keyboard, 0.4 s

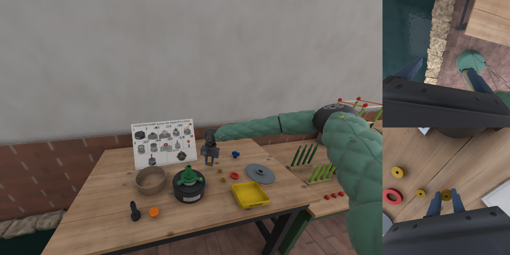R 118 593 679, 0 100 -1, -95 1 32, 25. L -632 298 105, 0 100 0, 98 0 21, 110. Base. Camera 640, 0 44 90, 100 0 0

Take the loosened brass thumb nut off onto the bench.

R> d2 f29 w4 e2 x25
